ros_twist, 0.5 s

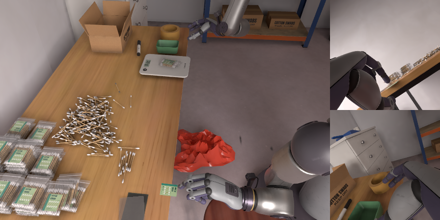R 552 -610 106, 87 -6 -48, -6 -100 1, 89, tips 16 -1 137, 27 104 138, 5 104 138, -11 30 88. L 564 178 3, 84 -4 -54, -54 3 -84, 11, tips 17 -27 136, 24 -73 137, 5 -36 98, -11 -31 87. Camera 593 578 695, 6 -73 -68, -100 -6 -1

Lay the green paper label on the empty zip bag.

right_twist: {linear: {x: 0.000, y: 0.000, z: 0.000}, angular: {x: 0.00, y: 0.00, z: 0.00}}
right_gripper: {position: 0.089}
right_thumb: {thumb_x: 0.000, thumb_y: 0.000, thumb_z: 0.000}
right_index: {index_x: 0.000, index_y: 0.000, index_z: 0.000}
right_middle: {middle_x: 0.000, middle_y: 0.000, middle_z: 0.000}
right_ring: {ring_x: 0.000, ring_y: 0.000, ring_z: 0.000}
left_twist: {linear: {x: 0.053, y: -0.004, z: 0.000}, angular: {x: 0.00, y: 0.00, z: 0.00}}
left_gripper: {position: 0.015}
left_thumb: {thumb_x: -0.002, thumb_y: 0.002, thumb_z: 0.003}
left_index: {index_x: 0.001, index_y: -0.006, index_z: 0.002}
left_middle: {middle_x: 0.000, middle_y: -0.001, middle_z: 0.003}
left_ring: {ring_x: 0.000, ring_y: 0.000, ring_z: 0.000}
